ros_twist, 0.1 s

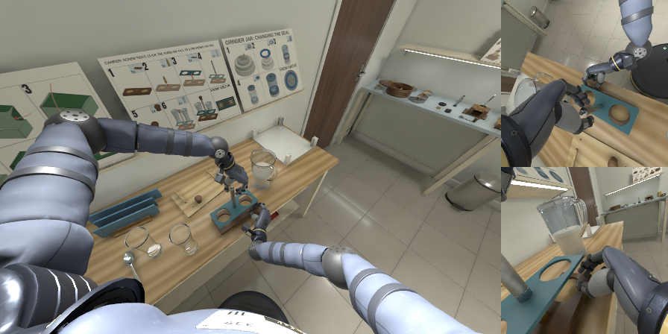R 528 79 32, 66 57 -50, 74 -62 26, 14, tips 16 32 125, 23 61 126, 6 61 125, -10 40 66, -21 39 60. L 491 164 211, -9 33 -94, -26 90 34, 25, tips 16 -27 124, 23 -66 125, 6 -68 125, -10 -41 60, -21 -40 55. Base. Head 11 48. Camera 124 15 779, 66 13 -74, 20 -98 0

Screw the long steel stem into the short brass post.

right_twist: {linear: {x: 0.000, y: 0.000, z: 0.000}, angular: {x: 0.00, y: 0.00, z: 0.00}}
right_gripper: {position: 0.022}
right_thumb: {thumb_x: 0.000, thumb_y: 0.000, thumb_z: 0.000}
right_index: {index_x: 0.000, index_y: 0.000, index_z: 0.000}
right_middle: {middle_x: 0.000, middle_y: 0.000, middle_z: 0.000}
right_ring: {ring_x: 0.000, ring_y: 0.000, ring_z: 0.000}
right_little: {little_x: 0.000, little_y: 0.000, little_z: 0.000}
left_twist: {linear: {x: -0.009, y: 0.007, z: -0.003}, angular: {x: 0.06, y: 0.03, z: 1.84}}
left_gripper: {position: 0.026}
left_thumb: {thumb_x: 0.000, thumb_y: 0.000, thumb_z: 0.000}
left_index: {index_x: 0.000, index_y: 0.000, index_z: 0.000}
left_middle: {middle_x: 0.000, middle_y: 0.000, middle_z: 0.000}
left_ring: {ring_x: 0.001, ring_y: -0.009, ring_z: 0.003}
left_little: {little_x: 0.000, little_y: 0.000, little_z: 0.000}
cmd_vel: {linear: {x: 0.000, y: 0.000}, angular: {z: 0.00}}
head: {pan: 0.00, tilt: 0.00}
